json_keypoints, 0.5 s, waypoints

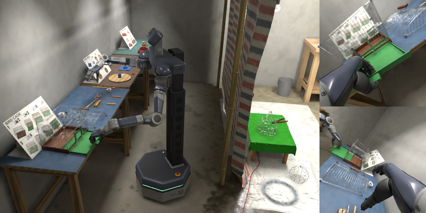R 522 -320 259, 31 28 -91, 67 61 42, 96, tips 15 -12 123, 21 106 124, 4 106 125, -13 107 122, -28 104 102. L 618 285 34, 12 -18 -98, -80 57 -20, 22, tips 15 -28 124, 21 -65 126, 4 -66 125, -13 -66 121, -28 -61 109. Base. Camera 801 2025 1185, -32 -83 -46, -93 36 -1
{"right": {"points": [485.1, -353.5, 367.5, 483.4, -354.8, 234.2, 561.5, -284.3, 283.0], "thumb": [15.0, -12.1, 123.1], "index": [21.1, 105.7, 124.2], "middle": [4.0, 106.3, 125.3], "ring": [-12.5, 106.7, 121.6], "little": [-28.1, 104.4, 102.2]}, "left": {"points": [603.2, 306.6, 151.6, 600.9, 297.3, 30.1, 634.7, 273.2, 38.7], "thumb": [15.3, -27.8, 124.2], "index": [20.5, -64.8, 125.8], "middle": [4.0, -65.6, 125.1], "ring": [-12.5, -66.2, 121.0], "little": [-27.9, -61.1, 109.4]}, "base": [0.0, 0.0, 0.000]}

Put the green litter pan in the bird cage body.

{"right": {"points": [485.0, -353.4, 367.5, 483.4, -354.6, 234.3, 561.5, -284.1, 283.1], "thumb": [14.9, -12.0, 123.1], "middle": [3.9, 106.3, 125.3]}, "left": {"points": [650.3, 270.8, 151.6, 654.9, 256.8, 31.7, 676.7, 241.4, 37.5], "thumb": [20.0, -53.8, 115.2], "index": [20.6, -46.4, 119.5], "middle": [4.2, -59.2, 122.4], "ring": [-12.2, -62.5, 119.8], "little": [-27.8, -61.1, 109.4]}, "base": [0.0, 0.1, 0.000]}
